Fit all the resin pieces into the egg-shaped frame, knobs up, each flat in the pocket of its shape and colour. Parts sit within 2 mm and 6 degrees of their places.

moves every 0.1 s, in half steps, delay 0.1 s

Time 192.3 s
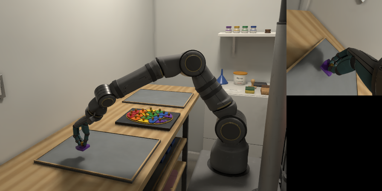C516 R446609480502600500407502536003t513532605i520551606m505545605e544536479

R606498612497444492500t500510497i499493498
R608500618497442492500t500511496i499493497m500497498
R608500618495440492500
R608498616495440492500e579512581
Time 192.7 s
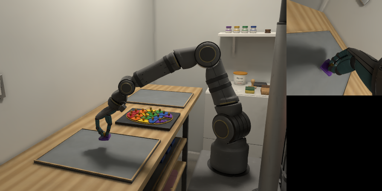C516 R462609498506600501400506506002t513532605i520551605m505545605e556532487

R610498615493440493500t501510496m500497499
R610498615493440493500
R610498617491440493500
R610498615491440493500
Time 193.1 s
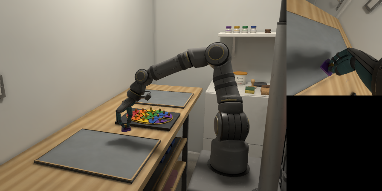C516 R484608520510599501407510466002t513533604i521551605m505545605e573537505

R610500617491440491500
R610500615491440491500
R610502617491440491500
R610502615491440491500
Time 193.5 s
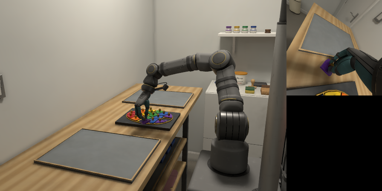C516 R503608541514599500426511434002t513533604i521551605m505545605e578547517

R608508612491444491500
R599518605491446491500
R581526584491456493500
R554530557495470492500i498492498
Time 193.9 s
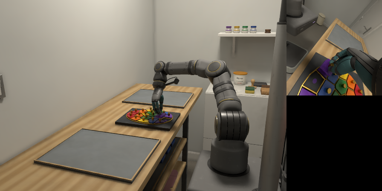C516 R519610558517599500448509415002t513533604i521551605m505545605e577556524

R529526531497484494500
R511518513
R504510504t501508497m500498499
Rt501507498i499493498m500499500
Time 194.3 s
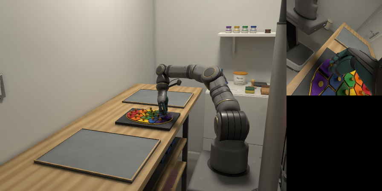C516 R525614563519598500458508410003t513532604i520551606m505545605e573563528

hold
hold
hold
hold
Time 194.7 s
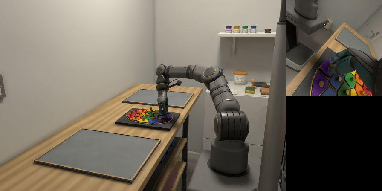C516 R525614563520598500458509410003t513532604i521550606m505545606e573563528

hold
R498500498
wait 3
R498504500500506502500
R498510502500510502500
R498512502500510502500
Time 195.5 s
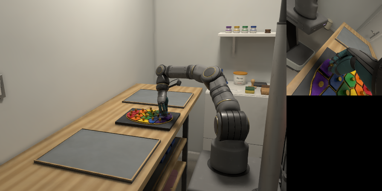C516 R525615563519598500456509411003t513532604i521550606m505545606e574563528

R498510502
R496506498500502502500
R492504499498500504500
R496504498497500514500
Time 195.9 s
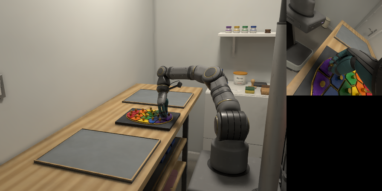C516 R524616563518598499453508412003t513532604i521550606m505545606e575563528

R500504500496500524500
R506508499497500530500t502509497i498494497e550508501
R508510501497500530500t502511496i498493497
R506508499498500520500t502512496m500499499
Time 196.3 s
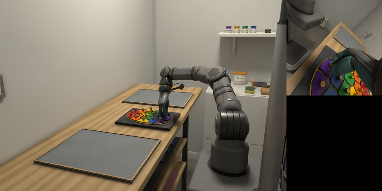C516 R524617563507600498452501412003t513531605i520549605m505544605e579563528

hold
hold
hold
R498504498
R496504500
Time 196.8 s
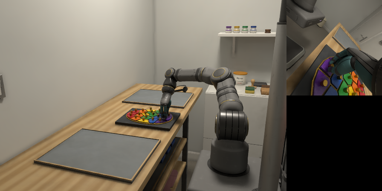C516 R525618564498600497452496412003t513531605i520549605m505544605e583564528

R496504502
R498504504500502500500
R502504504
R504502502
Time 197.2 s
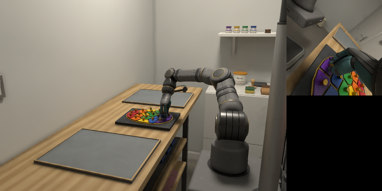C516 R525618564498600497452496412003t513532604i520550605m505544605e583565528

R500500498500500500500
R498500496
hold
Rt502507498i499494498m500499500
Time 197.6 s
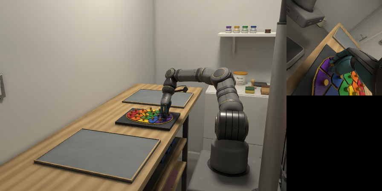C516 R525618564498600497452496413003t513532604i520550605m505545605e583565528

Rt502508498i498493498
Rt502510497
Rt502512496m500498499
R498502498t502509497i499494498m500499499
R498500498t501503499i500498499m500499500
Rt500499500i500501500m500501500
R498498498t500499500m500502500
R498496498t500498500i500502500m500503500
R498492500t500498500i500503500m500504501
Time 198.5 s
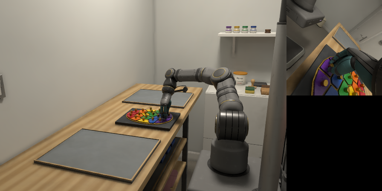C516 R525618564498600497452496412006t513529605i520551605m505545605e583565528

R500486500t500494500i500506500m500508501
R500482500t500490499i500511500m500513500
R498474502500504500500t500489500i500510500m500513500
R495448511500516498500i500506500
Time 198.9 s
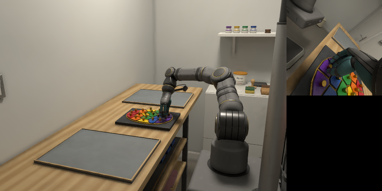C516 R525616563498600497452496412019t513524605i520558605m505553606e583564528

R492416521500532498500t500496500i500501500
R487392531502552498500i500499500
R484382542502568498500
R483394546502578496500
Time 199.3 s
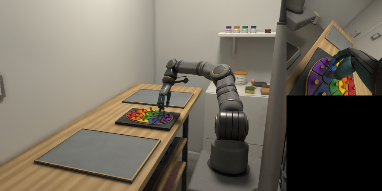C516 R523601568498600498434497425033t512517605i520563605m505562606e582558525

R483412548502580498500
R483442546502578498500
R486466544502570498500
R489486531502550500500
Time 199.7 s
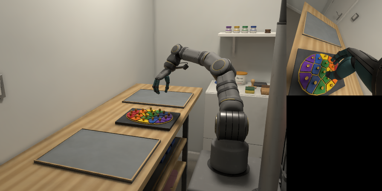C516 R521587575500600499409499459033t512516605i520562605m505562606e581553522

R494496519502530500500
R495500509502514500500
hold
hold
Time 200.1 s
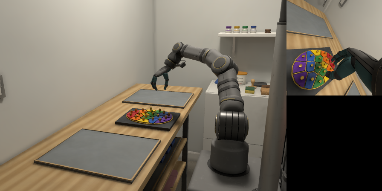C516 R519585579500600500402500482033t512516605i520562605m505562606e582550519

hold
hold
hold
hold
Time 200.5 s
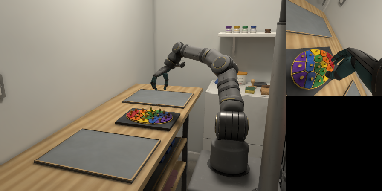C516 R519585579500600500401500483033t512516605i520562605m505562606e582550519

hold
hold
hold
hold
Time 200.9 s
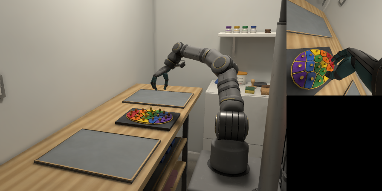C516 R519585579500600500401500483033t512516605i520562605m505562606e582550519

done
